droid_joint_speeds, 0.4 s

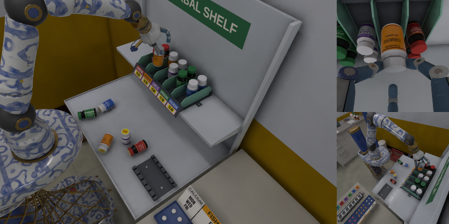R joints -11 21 -6 93 4 30 -56, 671 66 1128, 59 6 -81, 40 84 36, 48, tips 0 -26 147, 29 16 147, -32 19 146. Torso joints 569. Base. Camera 142 -658 1728, 42 50 -76, 81 -59 5

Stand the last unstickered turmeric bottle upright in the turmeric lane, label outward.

[-0.23, 0.21, -0.22, 0.06, -0.18, -0.38, 0.38, 0.76, 0.000, 0.000, 0.000, 0.000, 0.000, 0.000, 0.000, 0.000, 0.000, 0.000, 0.000, 0.000, 0.000]
